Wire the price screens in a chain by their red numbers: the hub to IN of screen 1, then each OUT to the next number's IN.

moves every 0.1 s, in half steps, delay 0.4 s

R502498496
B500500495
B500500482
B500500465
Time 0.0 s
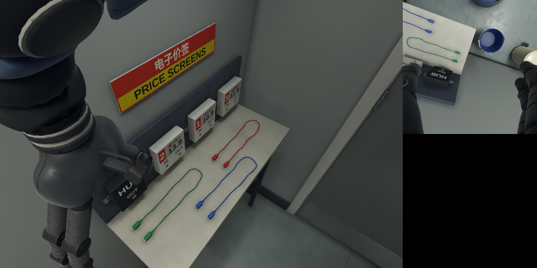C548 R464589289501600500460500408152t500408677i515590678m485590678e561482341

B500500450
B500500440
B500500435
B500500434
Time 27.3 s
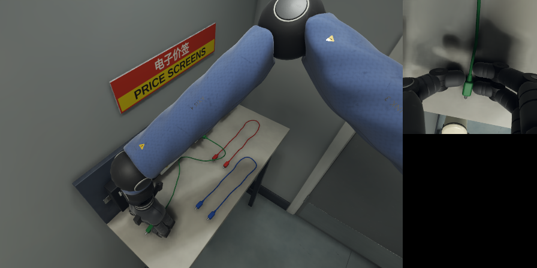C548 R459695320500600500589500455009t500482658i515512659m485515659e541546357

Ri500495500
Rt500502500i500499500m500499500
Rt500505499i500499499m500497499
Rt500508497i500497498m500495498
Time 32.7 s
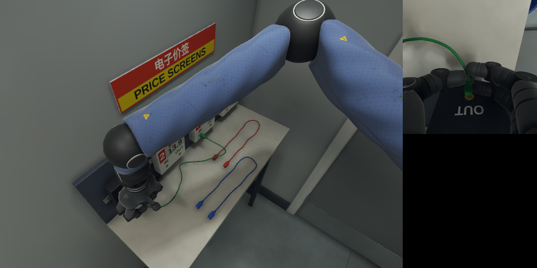C548 R451678330488599510429498430002t500484659i515503660m485514661e552552365

Rm500493496
Rt500504497i500501499m500496497
Rt500498498i500511500m500502498
Rt500494500i500517501m500506499
Rt500493501i500517501m500507500
Ri500510501
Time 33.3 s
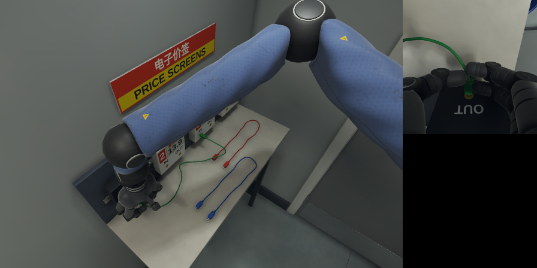C548 R451678330488599510429499430002t500484659i515503659m485514661e552552365

Rt500498500i500504500
hold
hold
hold
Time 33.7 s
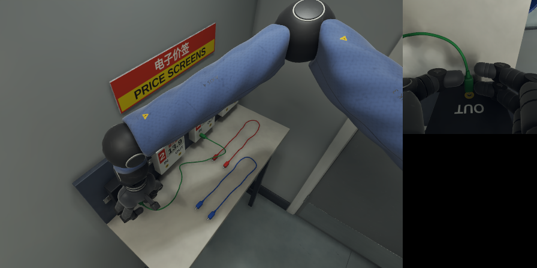C548 R450678331488599510429498430017t500479659i515518660m485519660e552552365

R500498498t500501500
hold
hold
R495498490500494498500
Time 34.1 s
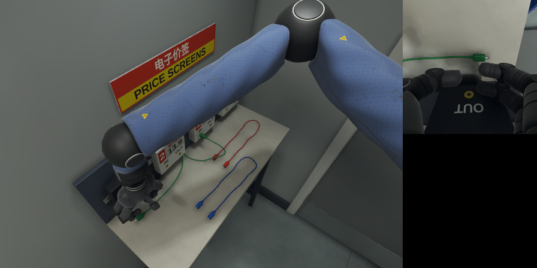C548 R450678330488599510429498430022t500477659i515521660m485521660e552552365

R488500481502484498500
R474502472504476498500
R463502467506470498500
R460502469506470498500
R470500479504474498500
R483498491502484500500
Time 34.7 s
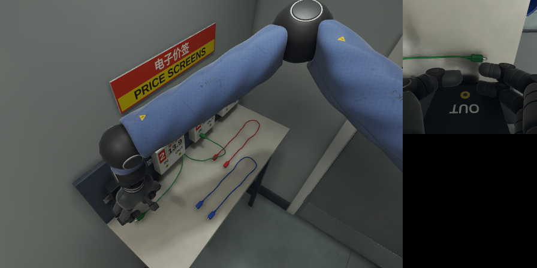C548 R449678329488599510433499426021t500478659i515521660m485521660e550552364

hold
R500498498
hold
hold
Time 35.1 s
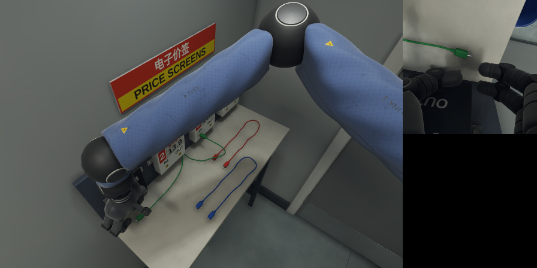C548 R441679323488599511450503413021t500478659i515521660m485521660e542552359

hold
R498508502
R496520506500502498500e490514497
R495532508e490522499
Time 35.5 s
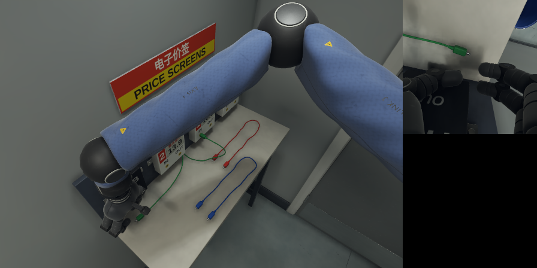C548 R441679323487599510452503412021t500478659i515521660m485521660e542552359

R496540506498502498500e488528499
R498546506498502498500
R498544504498502498500
R498532502t500499500
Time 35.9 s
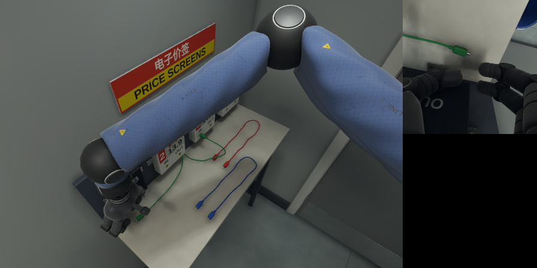C548 R440682324487599510452503412021t500478659i515521660m485521660e541553358

R500518500500496500500
R509504493500478498500
R517500485500460494500
R522498482501450492500
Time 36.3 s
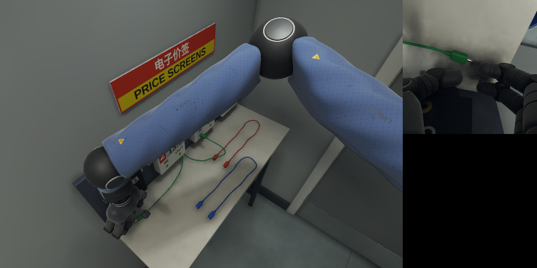C548 R440691325489599510450503413021t500478658i515521660m485521660e538559358

R522498482501448490500e496482494
R521498484501448490500e498476494
R521498484499448492500
R521498484499446492500
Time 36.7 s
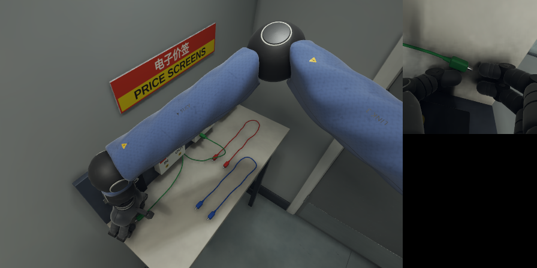C548 R442694324490599509462504407022t500477659i515521660m485521660e538559358

R521498486499446490500i500500501
R521498486499448490500
R521498486499448492500e497480492
R523498488498448494500
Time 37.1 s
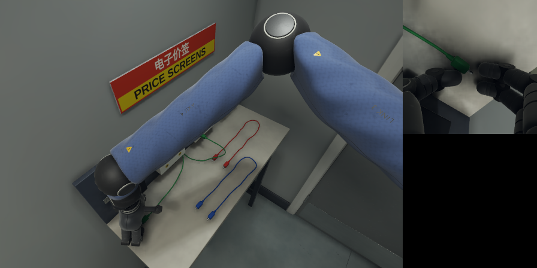C548 R447694321492600506498506400022t500477659i515521660m485521660e539555358

R523498490498448494500
R519500493498450494500
R512498501498454496500
R509498507500470498500
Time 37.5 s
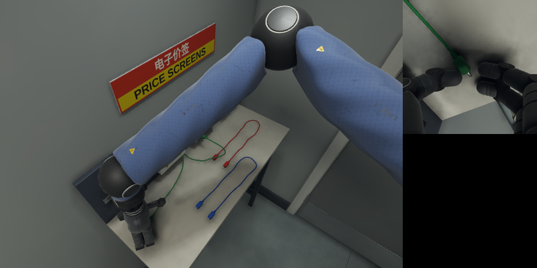C548 R452694318496600503536504407021t500477658i515520660m485521660e539551356

R511498513502490502500
R513496515e515496509
R515498515504500502500
R509502509
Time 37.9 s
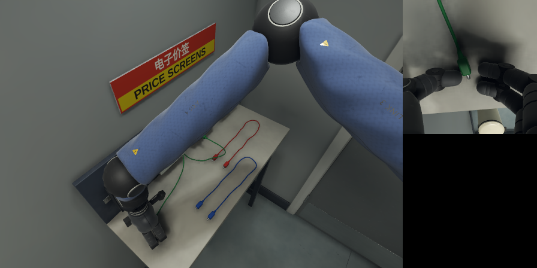C548 R456695317499600501568501426021t500477658i515521660m485521660e539547356

R502504502
Ri500501500
R500504498
hold
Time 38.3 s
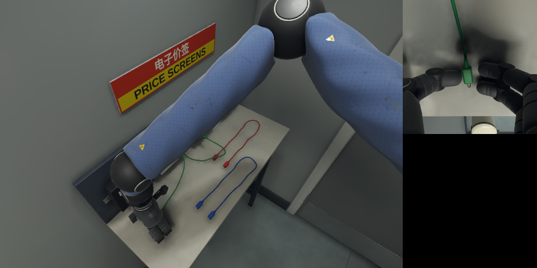C548 R458694320498600502571503430021t500477658i515521660m485521660e542545357

Rm500500501
R500502500502498498500i500501501
R502496504515486483500e454518474
R505488508529476468500e422532453
R505486506522482476500e443524465
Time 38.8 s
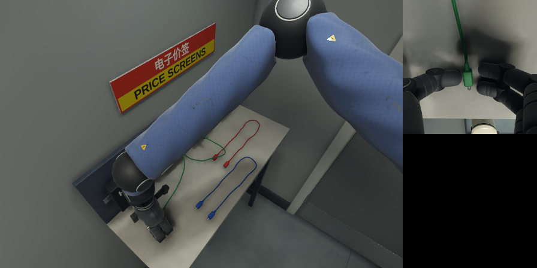C548 R458695321498600502571503430021t500477658i515521659m485521659e542546357

R509488509511494489500m500500501e481508488
R511496509
R504504500
Rm500500499
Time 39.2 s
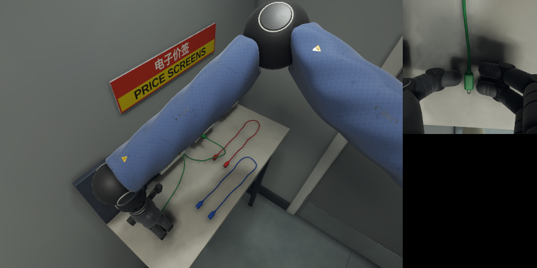C548 R459694323510598514579501439021t500477658i515521660m485521660e534548352

R498500496
hold
hold
Rt500504500i500496500m500496500
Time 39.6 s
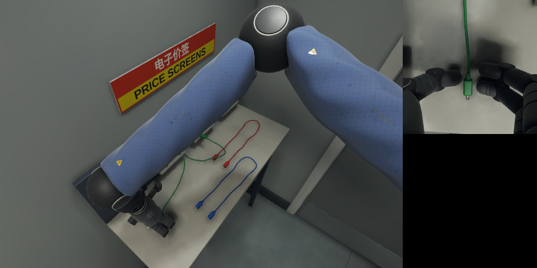C548 R461693325512598517580500439021t500477658i515521660m485521660e532549351

Rt500505500i500495500
Ri500495500m500496500
Rt500504500i500495500m500496500
Ri500495500m500496500
Rt500498500i500495500m500499500
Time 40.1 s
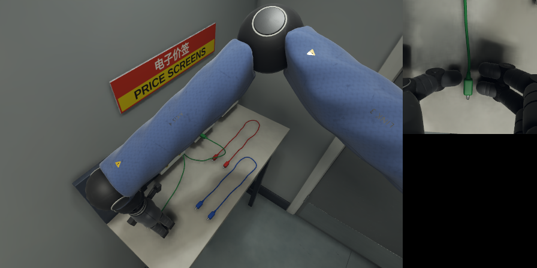C548 R461694325513598517580500439020t500478658i515521660m485520660e531549351

Ri500495500m500501500
Rt500498500i500495500
Rt500501500i500498500m500499500
Rt500504499i500499499m500497499
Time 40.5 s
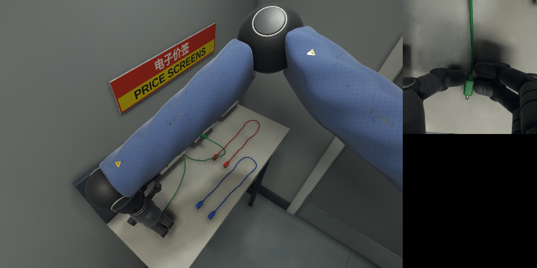C548 R461694325513598517580500439009t500483659i515514660m485516660e531549351

Rt500507497i500497498m500495498
Rt500507497m500494498
R500496498t500506497i500496498
R500488498m500494498
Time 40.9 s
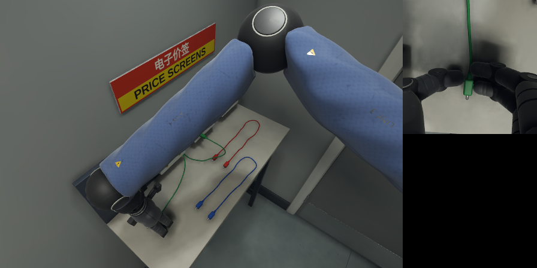C548 R461694325513598517580500439009t500481659i515509660m485516660e531549351

R500480496t500506497i500495497
R502474496498508502500m500493497
R502474496498520502500t500507497
R502474498496532504500
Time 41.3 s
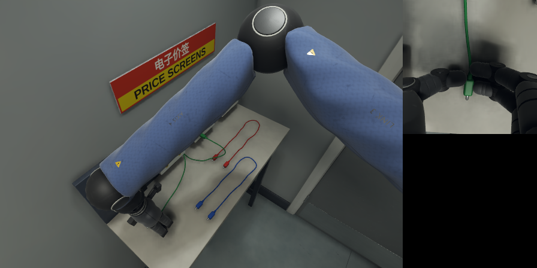C548 R461694325513598517580500439005t500484658i515509660m485515660e532549351

R500472498496540504500
R502472498496546504500i500495498
R500474496496548506500e523508518
R502474498498550506500e528504520
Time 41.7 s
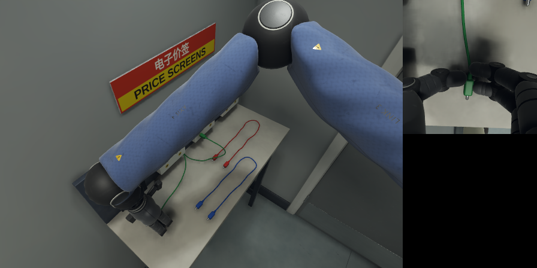C548 R461689325513598515575500434005t500484658i515508659m485515660e534548352

R502472496498550506500
R502472498497550508500
R500474496497550508500
R502474496497550508500e525498514
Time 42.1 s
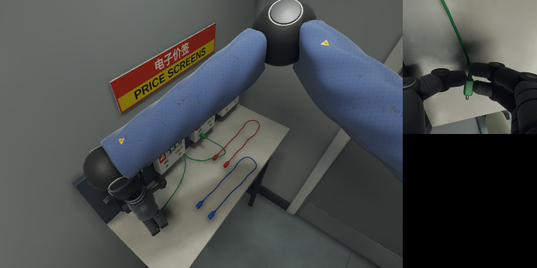C548 R461684324513599508550500413004t500484658i515508660m485515660e539548356

R500474496499548508500e520476504
R496478496501550508500e518484505
R492486495500550506500e515508511
R488498503500548506500e511520513
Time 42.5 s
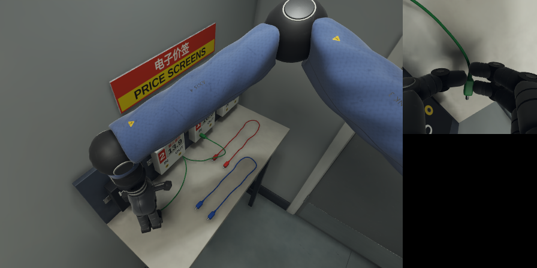C548 R461678324509600502514501401004t500484658i515508660m485515660e546550361

R483506511502548506500e507524511
R483508511504548506500
R483508509504544506500
R483508509504534506500
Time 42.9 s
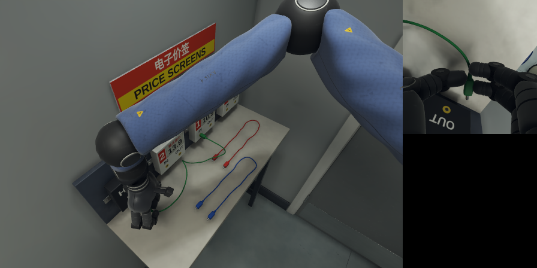C548 R461675323504600500481501402004t500484658i515507660m485515660e550547362

R485508511504524504500
R492504505502514502500
hold
hold
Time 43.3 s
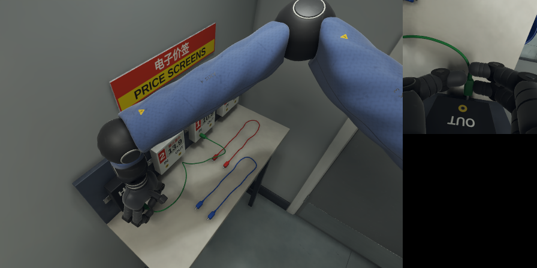C548 R457677326500600501444500417004t500484658i515507660m485515660e551551364

hold
R496500500500494500500
R492502503498490498500
R490502505498488496500
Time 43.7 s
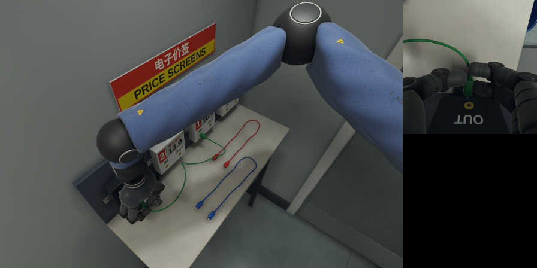C548 R455678328498600502435500424004t500484658i515507659m485515660e551554365

R489502507498490498500
R492500505500494498500
R494498504
R492496503
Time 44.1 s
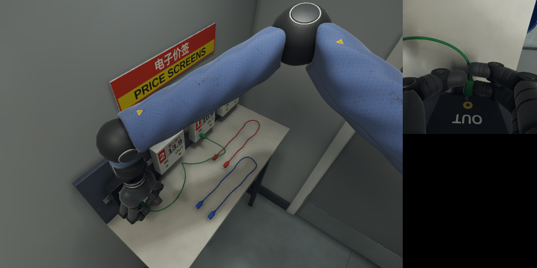C548 R454679328498600501438500422004t500484658i515507659m485515660e550554364

R492496503
R494498502
R494496504e496498498
R494492504
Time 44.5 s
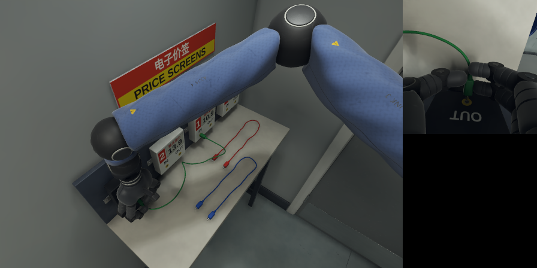C548 R452679330500600500442500419004t500484658i515507659m485515660e548554363

R496486502t500506496i500498499m500491496
R500484500
R500484500500500502500
hold
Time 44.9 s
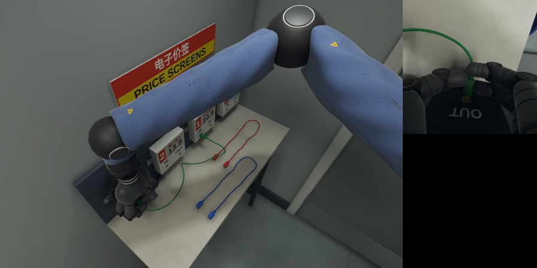C548 R451679331500600500442501419001t500486658i515504658m485516661e547554363

R500498498
hold
Rt500505498
Rt500502499i500502501m500492496
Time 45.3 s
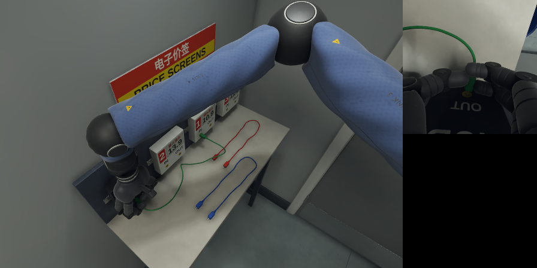C548 R450677331500600500442500419000t500487657i515503657m485516662e548552362

Rt500502500m500493497
hold
R504498494t500503499m500492497
R511498489t500503499i500501501m500493497
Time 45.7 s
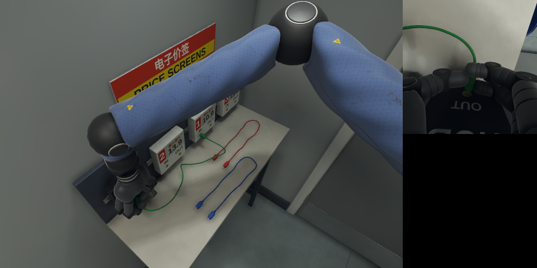C548 R450677331500600500442500419000t500487657i515503657m485516662e548553363

R513498487t500503498m500494497
R513496487
R513496487
R513498487
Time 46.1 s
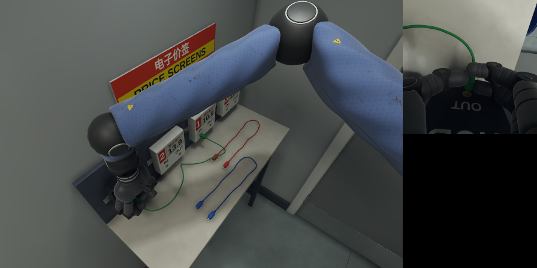C548 R450677331500600500442500419001t500486659i515504658m485515661e548553363

R509498491
hold
hold
hold
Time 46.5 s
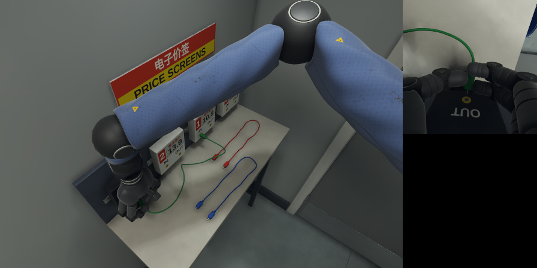C548 R453677329499600500442500419002t500486659i515505659m485515661e550552364

R507504491500502498500
R513512485
R513526485500504500500
R511536489e498522504
R509542491500504500500
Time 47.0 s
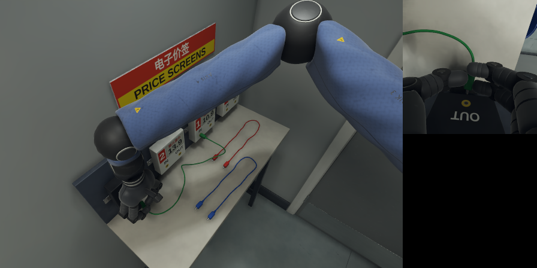C548 R454677328499600500442500419002t500486659i515505659m485515661e550553364

R507542493
R502544494500504500500
R500542496
R500528498500504500500
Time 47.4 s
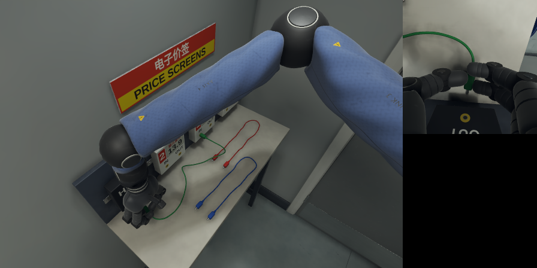C548 R457683326500600500440500420002t500486659i515505659m485515661e550556365

R502514498
R502510498500502500500t500504498i500500501m500493497
Rt500505497
Rt500506497i500500501m500492497
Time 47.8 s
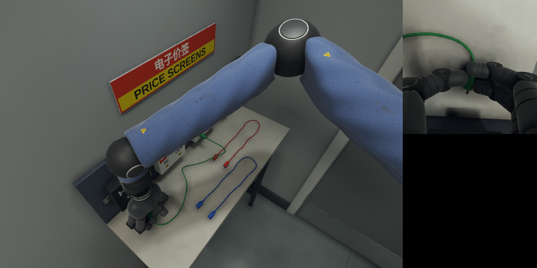C548 R458692325500600500438500422001t500486659i515505659m485515661e548562365

hold
Rt500507496i500499500m500491496
hold
Rt500504497i500503501m500494497
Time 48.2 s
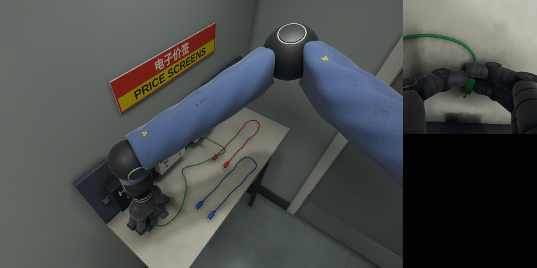C548 R458694325500600500437500423001t500486658i515503657m485515661e548564365

Rt500497499i500512502m500501498
Rt500492501i500517503m500506499
Rt500491502i500518504m500506500
Rt500494501i500516504m500506501
Ri500514504
Ri500511504m500502500
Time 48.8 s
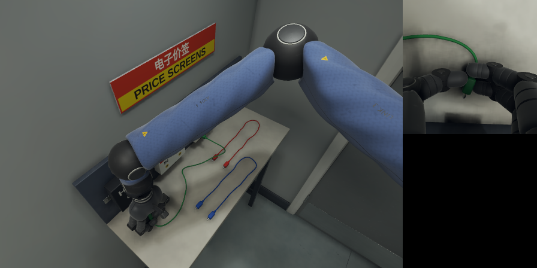C548 R458695325500600500437500423004t500484657i515507657m485516660e548564365

R500498498i500510504
R500492498t500501500
R500484498t500501500m500498499
R500476496i500505503
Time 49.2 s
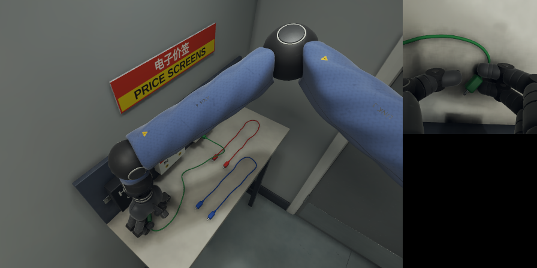C548 R458695325500600500437500423022t500477659i515520658m485523660e548564365

R500472496i500501501m500497499e502482498
R500470498i500498501m500498500
R500472498i500494498
R500482498i500494498
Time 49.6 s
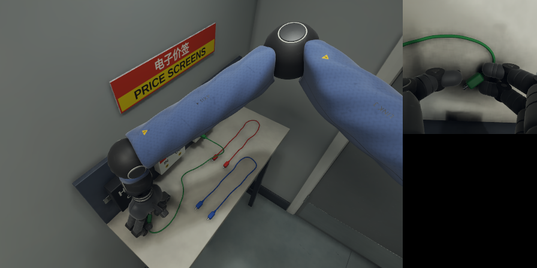C548 R458693325500600500437500423025t500477659i515528662m485523660e549563365

Ri500495498
hold
hold
R502502498500490500500
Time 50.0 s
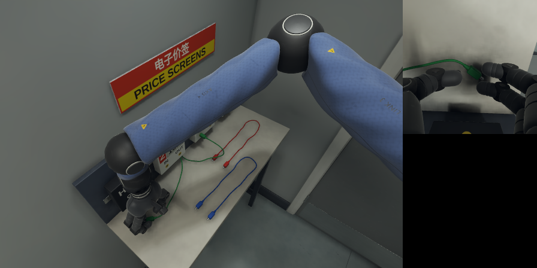C548 R458687325500600500437500423023t500478659i515525662m485521660e549559365

R504504498500480500500
R504506500500470500500
R504506500502462500500
R504508498502458500500e494492496
